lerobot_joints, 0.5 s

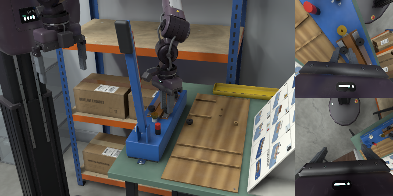R joints 151 12 -119 139 -37 31 -145, 268 -32 325, 0 0 -100, 0 100 0, 110. L joints 45 79 -77 121 -66 -23 -151, 308 319 88, 0 0 -100, -99 14 0, 28. Torso joints 834. Base. Camera 1037 -448 676, -65 60 -46, 69 72 -3
{"right_j1.pos": 151.1, "right_j2.pos": 12.3, "right_j3.pos": -119.4, "right_j4.pos": 138.5, "right_j5.pos": -36.7, "right_j6.pos": 30.7, "right_j7.pos": -144.7, "right_grip.pos": 100, "left_j1.pos": 45.1, "left_j2.pos": 79.3, "left_j3.pos": -76.9, "left_j4.pos": 121.5, "left_j5.pos": -66.2, "left_j6.pos": -22.6, "left_j7.pos": -151.5, "left_grip.pos": 25, "t1.pos": 834.5, "forward.pos": 0.0, "left.pos": 0.0, "turn_left.pos": 0.0}

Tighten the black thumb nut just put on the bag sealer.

{"right_j1.pos": 151.1, "right_j2.pos": 12.3, "right_j3.pos": -119.4, "right_j4.pos": 138.5, "right_j5.pos": -36.7, "right_j6.pos": 30.7, "right_j7.pos": -144.7, "right_grip.pos": 100, "left_j1.pos": 43.1, "left_j2.pos": 79.2, "left_j3.pos": -74.7, "left_j4.pos": 121.4, "left_j5.pos": -66.5, "left_j6.pos": -22.5, "left_j7.pos": -122.5, "left_grip.pos": 31, "t1.pos": 834.5, "forward.pos": 0.0, "left.pos": -0.1, "turn_left.pos": 0.0}
